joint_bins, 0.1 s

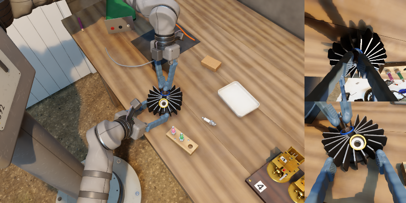R joints 33 29 -74 120 26 -62 -124, 443 84 28, 54 62 -58, 75 -66 0, 79. L joints 68 49 -79 102 -113 88 -118, 492 164 66, -10 -36 -93, 64 -74 22, 9. Camera 498 -369 768, -7 56 -83, 99 -6 -12

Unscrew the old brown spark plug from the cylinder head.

128 128 128 128 128 128 128 143 125 128 132 128 126 130 170 0
